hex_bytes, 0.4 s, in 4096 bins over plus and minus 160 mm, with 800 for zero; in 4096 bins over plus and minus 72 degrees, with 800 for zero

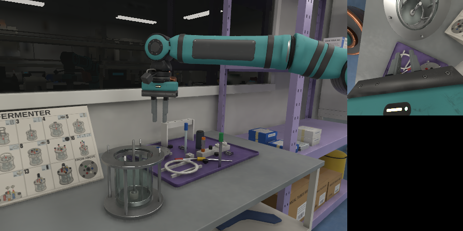R -43 156 766, 0 100 -1, -98 0 19, 22. Base. Camera 1212, 0 19 98, 100 -2 0

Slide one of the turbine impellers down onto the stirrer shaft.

37057199C7FC80C8C9D5E800800800
